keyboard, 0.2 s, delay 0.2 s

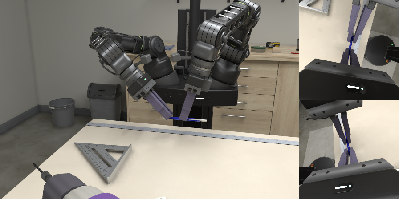R 56 341 903, 67 72 -17, -25 0 -97, 8. L 107 342 891, -25 97 6, 24 0 97, 8. Camera 1318, 0 31 95, 100 0 0

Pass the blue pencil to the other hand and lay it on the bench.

R> x8 L> z20
